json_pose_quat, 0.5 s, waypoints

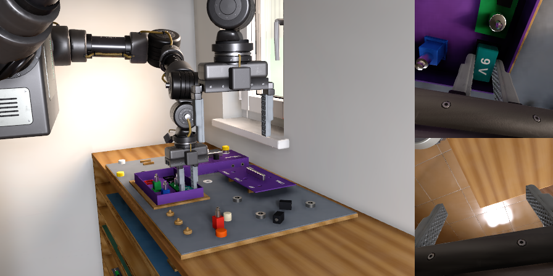R 450 -375 274, -1 0 -100, 100 0 -1, 110. L 458 49 37, 0 0 -100, 99 14 0, 25. Base. Camera 209 -1072 420, 26 94 -21, 96 -27 -4
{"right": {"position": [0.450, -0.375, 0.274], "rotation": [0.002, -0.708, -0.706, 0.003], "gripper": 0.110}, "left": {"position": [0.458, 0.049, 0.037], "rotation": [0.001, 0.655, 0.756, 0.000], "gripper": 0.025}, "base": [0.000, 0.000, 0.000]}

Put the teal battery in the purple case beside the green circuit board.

{"right": {"position": [0.450, -0.375, 0.273]}, "left": {"position": [0.459, 0.049, 0.036], "gripper": 0.000}}
